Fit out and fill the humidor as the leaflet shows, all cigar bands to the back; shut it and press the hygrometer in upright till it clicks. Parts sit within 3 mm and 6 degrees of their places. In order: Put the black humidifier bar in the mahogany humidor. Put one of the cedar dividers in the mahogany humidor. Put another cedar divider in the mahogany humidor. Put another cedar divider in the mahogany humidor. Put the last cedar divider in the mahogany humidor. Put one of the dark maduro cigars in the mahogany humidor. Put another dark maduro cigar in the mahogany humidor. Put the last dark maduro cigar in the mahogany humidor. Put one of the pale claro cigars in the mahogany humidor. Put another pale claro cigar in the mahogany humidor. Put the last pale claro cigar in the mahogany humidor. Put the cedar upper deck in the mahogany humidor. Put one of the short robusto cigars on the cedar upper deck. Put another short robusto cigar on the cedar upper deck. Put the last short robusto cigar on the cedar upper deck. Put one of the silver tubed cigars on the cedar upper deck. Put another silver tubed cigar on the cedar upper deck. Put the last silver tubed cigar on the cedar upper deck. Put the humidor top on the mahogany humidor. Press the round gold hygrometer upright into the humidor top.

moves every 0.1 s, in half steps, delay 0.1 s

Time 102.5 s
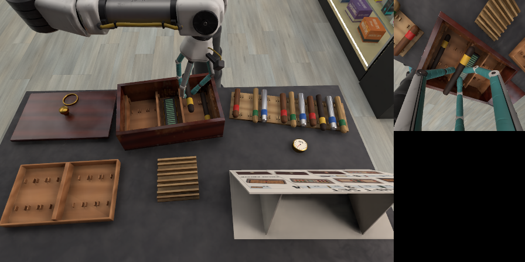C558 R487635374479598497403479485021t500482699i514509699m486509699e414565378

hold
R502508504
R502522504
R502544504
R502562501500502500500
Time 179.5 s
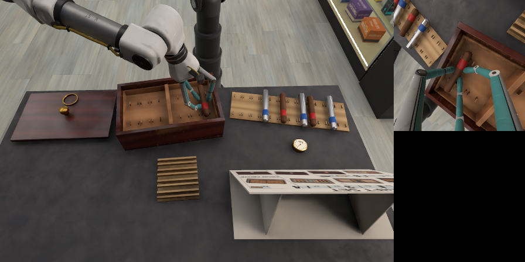C558 R499649376531595505406531486023t500480700i515509699m486510699e394558395

hold
hold
hold
R500498503t500502500i499499500m501498500
Rt500501500i499500500m499500500
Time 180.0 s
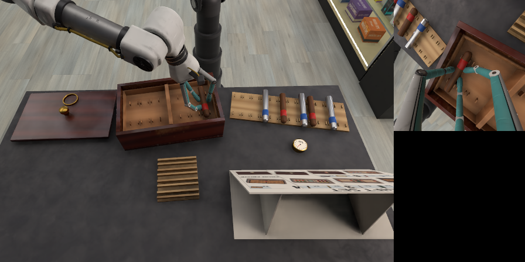C558 R499650376531595505406531486023t500480700i515509699m486510699e394558395

Rt500499500i501501500
Rt500498500i502501500m498501500
Rt500498500i503501500m498501500
Rt500497500i504502500m497502500
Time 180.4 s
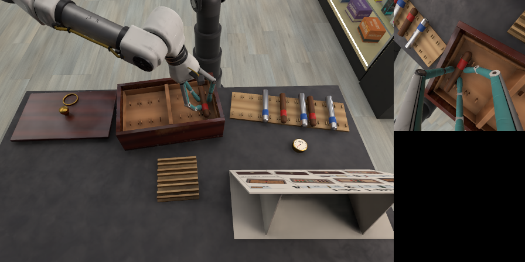C558 R499650376531595505406531486026t500478700i515510699m485510699e394558395

R500498503m497502500
Ri503502500m497502500
hold
hold
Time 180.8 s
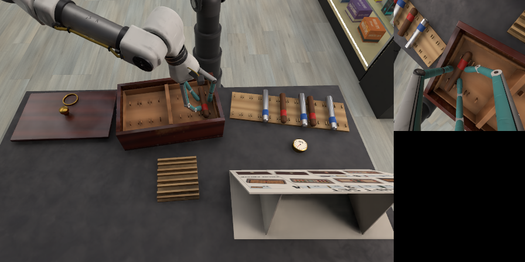C558 R499650375531595505406531486033t500475700i519512699m482512699e394558395

Rm498501501
Ri501501501
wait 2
R500480503
R502456504502500501500m499501501
R508418503499504504500
R521396505499508509500t500501499i500499500
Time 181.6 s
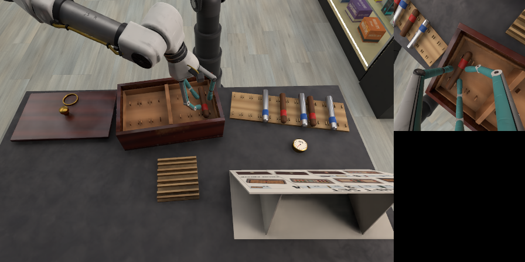C558 R499645376530595505406530487034t500475700i519512699m480513700e394557396

R557414506498512513500i501499500m500499500
R599450508499514516500e596552408
R631490508500516517500m499499500e639568385
R645512506500516517500
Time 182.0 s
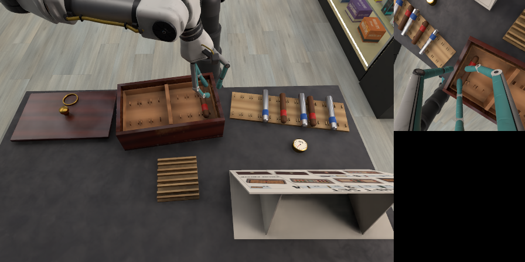C558 R508634376524597503403524493034t500476699i520511699m480512700e401560389

R644524510499514516500
R643528512497514515500
R644528510497514515500
R642528509500514514500
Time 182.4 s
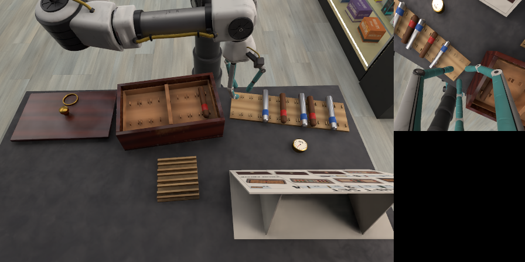C558 R534639377514599501401514502034t500476699i520511699m480512700e437573368

R642528509500514514500
R641530508500514514500m501499500
R637540510498514513500m501500500
R625546509498514513500
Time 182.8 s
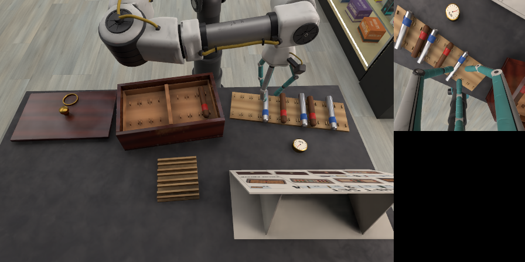C558 R558645378505600501401504510033t500476699i520511699m480511700e467579364

R586554506499510509500
R547550503498508506500
R513538502499504502500
hold
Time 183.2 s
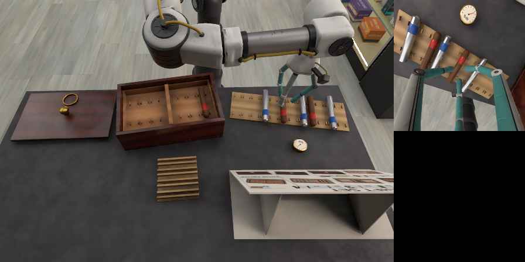C558 R569653378499600501401499515033t500476699i520511699m481511700e481582366

hold
hold
hold
R500502503
R500510503
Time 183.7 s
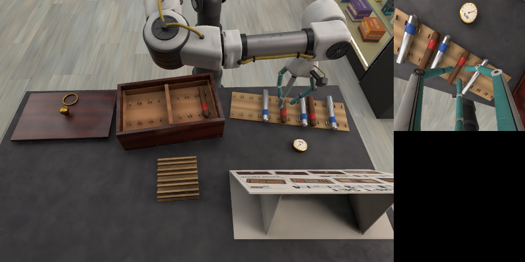C558 R568654378500600500401500516033t500476699i520511699m481511700e481583366

R500520503
R500530503
R500534503
R499532504
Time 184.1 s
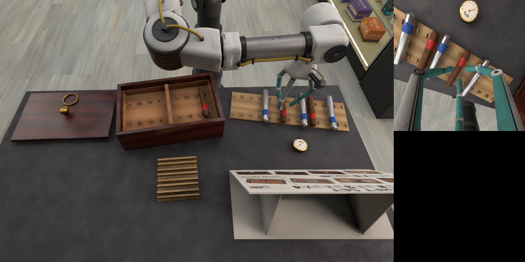C558 R568658378500600500401500516033t500476699i520511699m481511700e480585367

R500524503498502499500
R500516503
hold
R500502503500500500500
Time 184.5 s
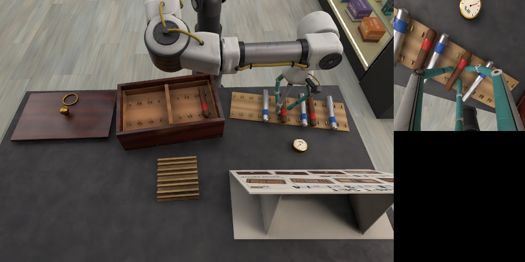C558 R568662378500600500401500516033t500476699i520511699m481511700e480586367

hold
Rt500502500i498499500m503498500
Rt500504500i496498500m504498500
Rt500504500
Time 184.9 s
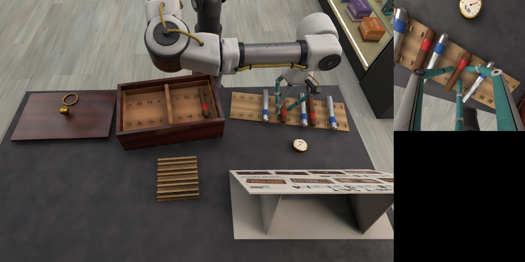C558 R568663378500600500401500516031t500478699i519511699m482511700e480586367

Rt500501500i499500500
Rt500503499i497498499m505497498
hold
Rt500504499i496497499m505496498
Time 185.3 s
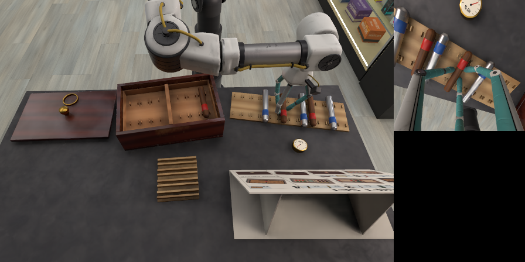C558 R568663378500600500401500516024t500480699i516510699m486509699e480586367

Rm502497499
hold
Rm503497499
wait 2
R500480503
R498462503
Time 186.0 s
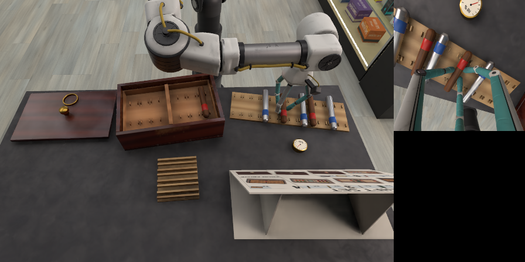C558 R568663378500600500401500516023t500480699i515509699m487509698e480586367

R482434502498496499500
R460422501500494497500
R428422499499490494500
R402436497499488494500
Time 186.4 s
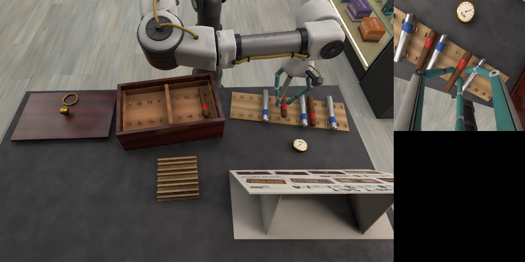C558 R563651378502600500401502513022t500480699i514509699m487509698e474581365

R380452497501486496500
R373458497501486496500
R373460497501486496500
R373460497501486496500
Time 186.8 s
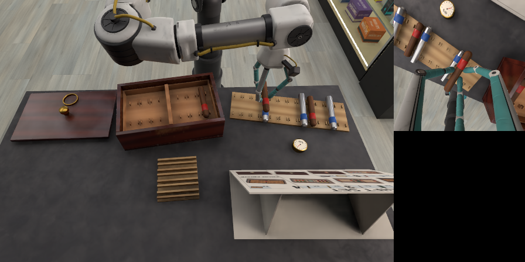C558 R543643377506600499400506505022t500480699i514509699m487509698e451576365

R375460498501486496500
R373460497501488496500m501497499
R373462497501488496500
R373462497501488496500
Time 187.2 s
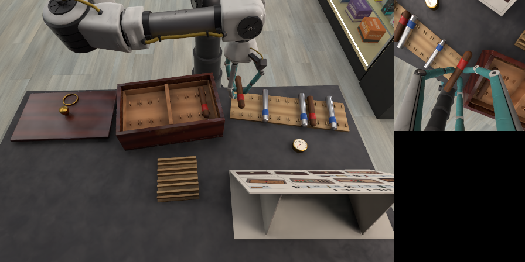C558 R522637376509600500400509498022t500480699i514509699m487509698e427570372

R373462497501486496500
R373462497501486496500
R376474496501486496500
R386488496501488496500
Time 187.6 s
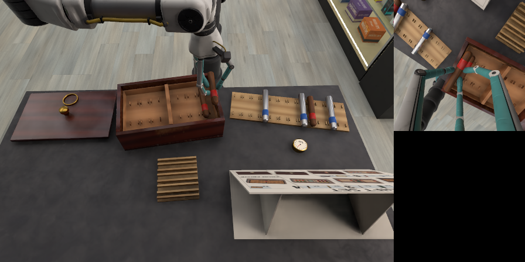C558 R500631375512599501401512490022t500480699i514509699m487509698e404560386

R421512498502490497500
R458528500
R489528502
hold
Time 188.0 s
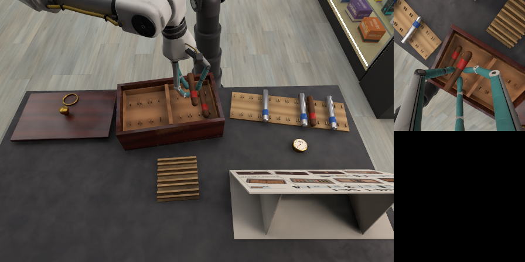C558 R490635374514599502402514486022t500480699i514509699m487509698e395556394

hold
hold
R502512504498498499500
R502526504
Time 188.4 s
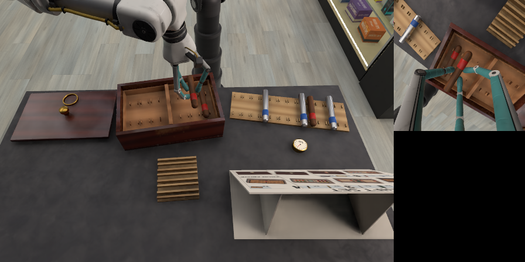C558 R490635374514599502402514486022t500480699i514509699m487509698e395556394

R502546504
R502556504499498502500
R502558504
R502548504
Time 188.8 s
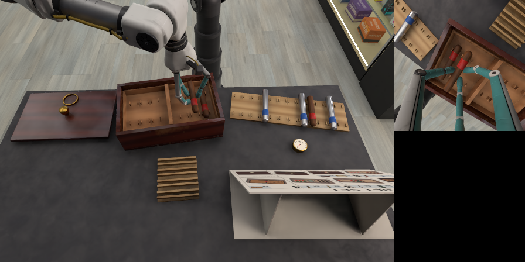C558 R490643374514599502402514484022t500480699i514509699m487509698e395557394

R500534503
R499522504498500499500
R500512503
hold
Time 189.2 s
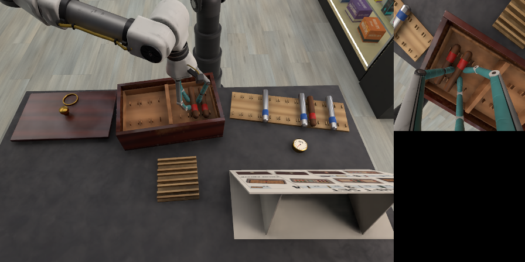C558 R490650374514599502402514484022t500480699i514509699m487509698e396559393

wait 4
R502496501
Rt500503500m502498500
Rt500501500i500499500m501499500
R502498504t500499500i501500500m499500500
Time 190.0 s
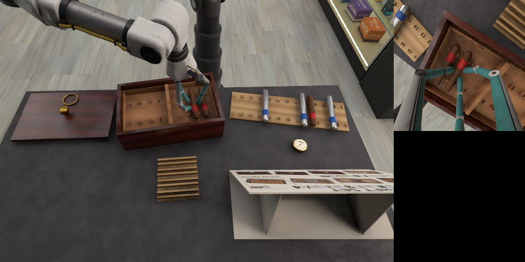C558 R490650374514599501402514484022t500479699i514509699m487509699e396559393

Ri501501500m498501500
Rt500498500i502501500
Ri502501500m498501500
Ri502501500m498501500
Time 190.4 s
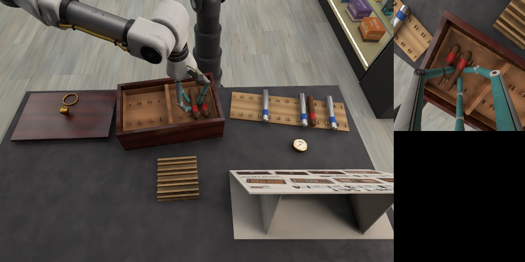C558 R490650374514599501402514484026t500478699i516510699m486510699e396559393

Ri503501500m496501500
Ri503501501m496501501
Rm496501501
hold
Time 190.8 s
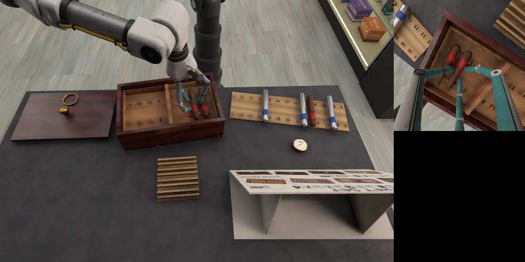C558 R490650374514599501402514484032t500477700i519512700m481511699e396559393

Ri501500500
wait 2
R500480503
R502458501
R503422502499502502500
R514400505500504503500
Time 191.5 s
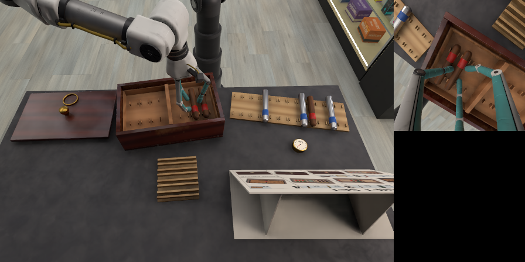C558 R490648374514599501402514484033t500477700i520512700m480512700e396558393

R548410504499508504500e535502464
R590440504501512506500
R623476502501512506500
R638500501501512506500
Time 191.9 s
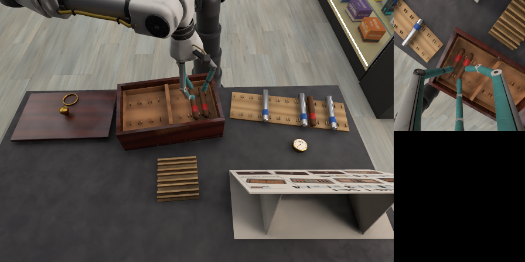C558 R496634374512599501402512488033t500477700i520512700m480512700e401559388

R639512504499510504500
R637518506498510506500
R637518506497510505500
R639518504498512503500
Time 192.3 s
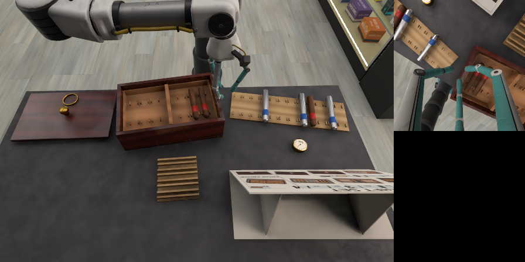C558 R519635374509600501401509494033t500477700i520512700m480512700e424568373

R637518506498512503500e639526461
R637518506499512504500
R637518503499510504500
R639520504499510504500
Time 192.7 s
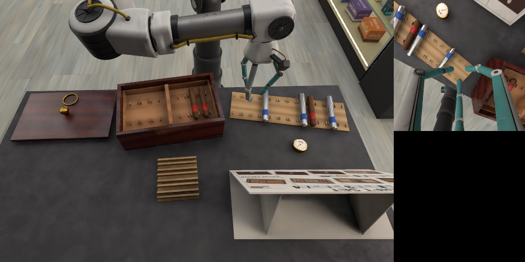C558 R542638374506600500400506501033t500477700i520512700m480512700e450574365

R637520503499510502500
R637520506499510502500
R636518504499510502500
R636520504498510503500
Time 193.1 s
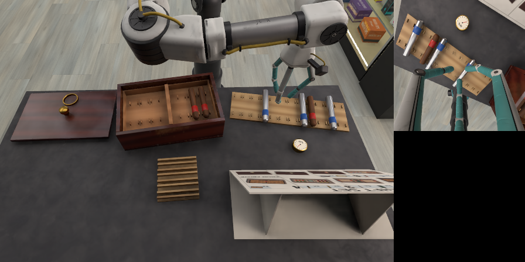C558 R565642374503600500400503507033t500477700i520512700m480512700e475576364

R631528504498512503500
R620540503498510503500
R584548502499508502500
R542548503
